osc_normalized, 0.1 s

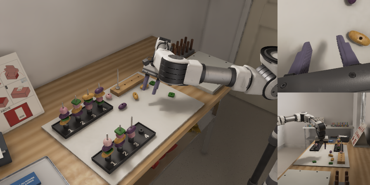R 722 -27 916, 5 43 -90, 99 -11 0, 46. Base. Camera 304 924 1643, 36 -73 -58, -88 -47 5

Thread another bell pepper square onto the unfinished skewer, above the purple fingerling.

[0.050, -0.139, -0.018, 0.009, 0.006, 0.021, 0.16, 0.000, 0.000, 0.000]
